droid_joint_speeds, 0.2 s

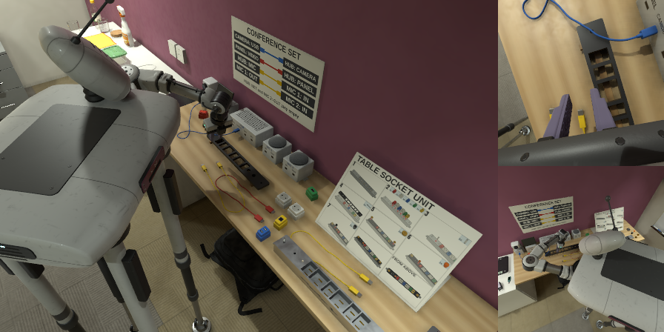R joints -27 112 85 128 -97 -96 -140, 584 -190 114, 27 22 -94, 63 -78 0, 28. Torso joints 554. Base. Camera -525 -517 1007, 72 12 -68, 16 -99 0

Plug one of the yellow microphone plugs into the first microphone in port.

[-0.02, -0.02, 0.02, -0.02, 0.02, 0.02, 0.04, 0.75, 0.000, -0.192, -0.077, 0.00]
